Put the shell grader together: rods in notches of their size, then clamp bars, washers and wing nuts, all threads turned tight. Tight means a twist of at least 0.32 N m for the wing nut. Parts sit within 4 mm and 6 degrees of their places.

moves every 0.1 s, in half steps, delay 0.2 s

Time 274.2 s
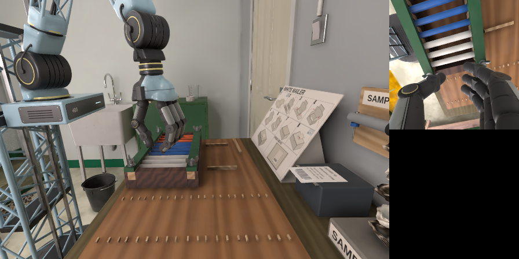C516 R473544383502600499593498464037t500468676i530528678m500529678r470529678e415384427

R468504503500474502500
R486502501500488502500
hold
R498500500
hold
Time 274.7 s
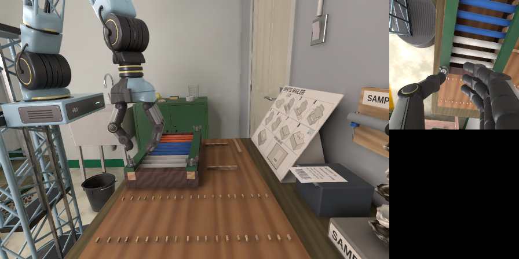C516 R460545385501600499600499505037t500468676i530528678m500529678r470529678e408381425

hold
hold
R519518510500496500500
R536536518500492500500
R536546518500492500500
R523540508500494498500
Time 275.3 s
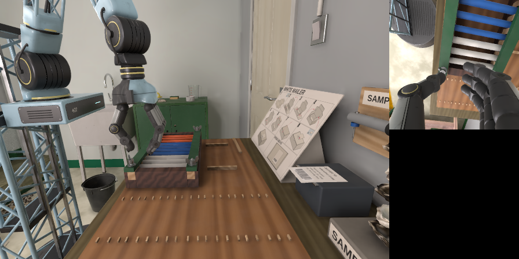C516 R461547386500600499600500507037t500468676i530528678m500529678r470529678e409381424

R508526485
R502514466
R491504455
R477500458
R463500470
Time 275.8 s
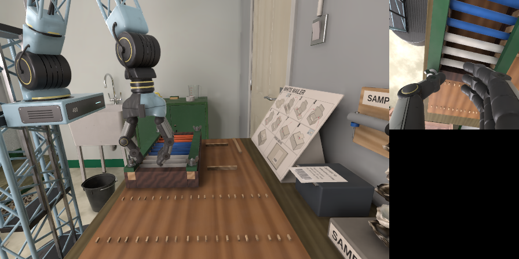C516 R466555383501600499599499510037t500469676i530528678m500529678r470529678e417387420

R456500485
R454500505
R458500523t500498501
R472500539
R487500548t500498501
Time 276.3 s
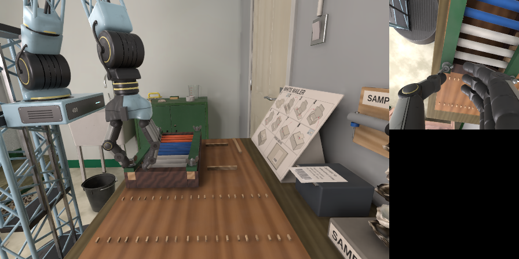C516 R458555378501600499599499510036t500470675i530528678m500529678r470529678e413386416

R507500548
R524498540
R539500526
R547500511
R547500489t500502499
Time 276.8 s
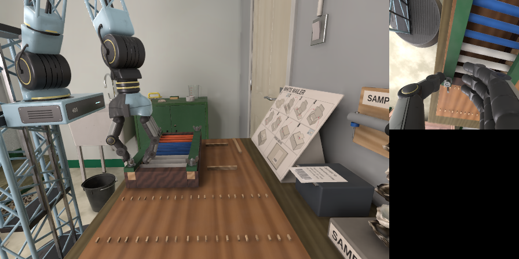C516 R457555389501600499599499510039t500467677i530528678m500529678r470529678e412384421

R539500472
R524500457t500503499
R507500453t500503499e506510481
R487500455
R472500463500500500500
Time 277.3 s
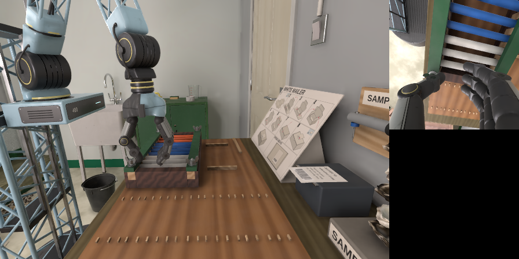C516 R466555384501600499600499510037t500468676i530528678m500529678r470529678e417387420

R457500476
R451500495
R453500515t500498501
R463500532
R480500542t500497501
